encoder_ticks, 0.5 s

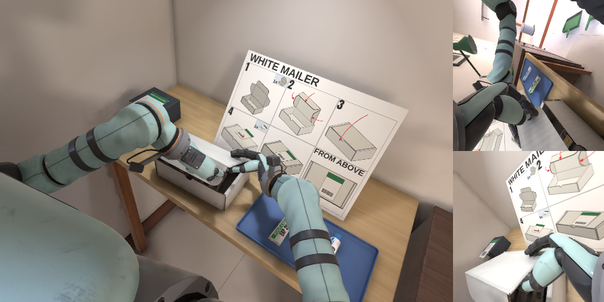R joints 19 25 -23 92 89 -44 53, 488 -52 890, -9 97 -23, 96 2 -26, 46, tips 6 12 104, 18 67 105, 6 74 106. L joints 27 13 -36 111 61 -87 -28, 411 -35 898, 49 -7 -87, 13 99 -1, 0, tips 10 -42 102, 18 -36 103, 2 -40 103. Torso joints 290. Base. Camera 38 -202 1384, 67 24 -70, 40 -91 7
2269,2330,1783,3092,3055,1544,2655,46,6,12,104,18,67,105,6,74,106,2356,2192,1639,3317,2739,1060,1728,0,10,-42,102,18,-36,103,2,-40,103,290,0,0,2048

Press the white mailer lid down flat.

2275,2338,1777,3094,3046,1531,2697,30,13,13,105,18,65,105,4,67,105,2344,2196,1632,3307,2674,1133,1670,0,11,-39,102,20,-41,105,3,-43,105,289,0,0,2048
